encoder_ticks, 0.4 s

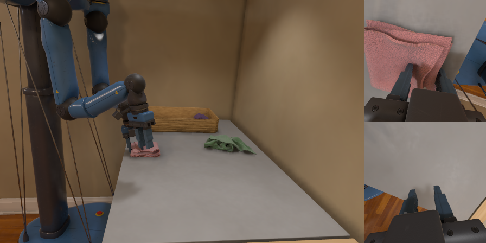R joints 18 0 121 0 -108 -68, 435 -329 952, 20 -6 -98, 75 -63 19, 34. L joints -52 2 94 -10 -91 -27, 349 -63 819, 19 4 -98, -96 -20 -20, 47. Torso joints 742. Base. Camera 564 -1198 1306, 0 96 -28, 100 2 6
2251,2043,3420,2050,816,1274,34,1460,2067,3115,1933,1017,1737,47,742,0,0,2048

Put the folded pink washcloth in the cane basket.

2250,2045,3417,2049,816,1274,34,1491,2084,3092,1938,1028,1707,19,742,0,0,2048
